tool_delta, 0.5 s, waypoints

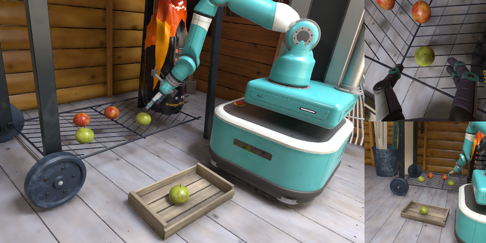R -85 359 1018, -55 82 15, 27 0 96, 83, tips 0 -49 122, 10 48 123, -10 48 123. Camera 557, 4 39 92, 99 -11 0

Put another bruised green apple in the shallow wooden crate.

R492499555500500500494t500504500i500497500m500498500
